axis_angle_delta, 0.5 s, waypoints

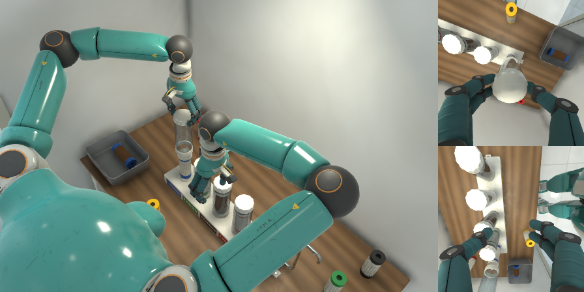R 350 -60 302, 0 1 -100, -98 20 0, 61, tips 0 -40 146, 12 38 147, -12 38 147. L 487 158 341, 1 0 -100, -10 100 0, 47, tips 0 31 145, 12 -32 146, -12 -33 147. Base. Camera -143 -412 1128, 56 38 -73, 60 -80 4

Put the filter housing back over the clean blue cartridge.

right position: 0.0 0.1 0.0; gripper: 6.2; thumb: 0.0 0.0 0.0; index: 0.0 0.0 0.0; middle: 0.0 0.0 0.0
left position: 0.0 -0.2 -8.6; rotation: -0.94 -0.23 0.26 0.1; gripper: 3.2; thumb: 0.0 -3.8 -1.6; index: 0.0 3.2 -1.1; middle: 0.0 3.3 -1.1
base: 0.0 0.0 0.0
